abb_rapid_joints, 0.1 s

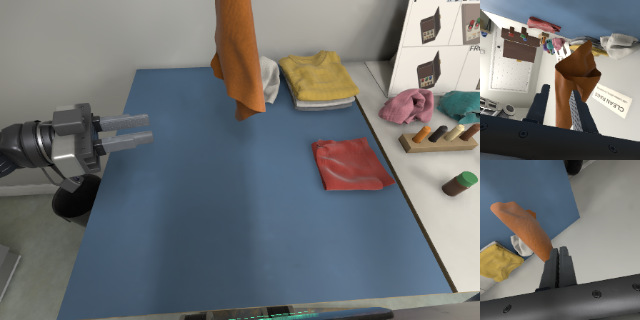R joints 118 25 -80 89 99 -83 86, 486 -15 509, 43 33 -84, 19 87 45, 2. L joints 13 65 -31 116 138 -37 -81, 398 133 250, 29 -94 -17, 96 29 0, 32. Torso joints 443. Base. Head -5 55. Camera 112 -6 545, 57 -5 -82, -9 -100 0
T_ROB_R: MoveAbsJ [118.5,25.1,-80.2,88.7,99.3,-82.7,86.3], vmax, fine, tool0;
T_ROB_R: g_MoveTo 1.9;
T_ROB_L: MoveAbsJ [13.1,64.7,-30.9,116.4,138.3,-36.8,-81.4], vmax, fine, tool0;
T_ROB_L: g_MoveTo 31.7;
Set_torso [443.2];
Set_base [0.0,0.0,0.0];
Set_head [-5.0,54.9];

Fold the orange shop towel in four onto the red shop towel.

T_ROB_R: MoveAbsJ [118.1,25.0,-79.6,88.8,99.4,-83.2,80.1], vmax, fine, tool0;
T_ROB_R: g_MoveTo 0.0;
T_ROB_L: MoveAbsJ [19.3,60.9,-33.1,111.1,136.8,-42.8,-79.4], vmax, fine, tool0;
Set_base [-0.2,0.0,0.0];
